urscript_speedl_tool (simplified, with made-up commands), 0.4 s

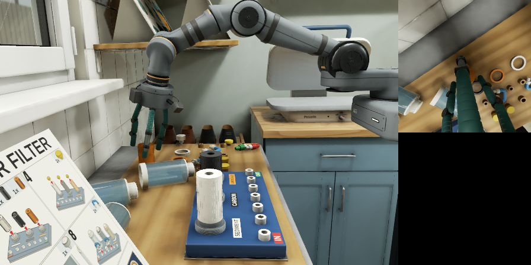R -169 275 944, -24 96 11, -10 -13 99, 75. Base. Camera 1207, -1 24 97, 100 3 0

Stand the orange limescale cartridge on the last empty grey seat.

speedl(in_tool([0.002, -0.001, 0.002, 0.01, -0.02, 0.00]), a=5)
rq_move(183)
set_base([0.000, 0.000, 0.000])
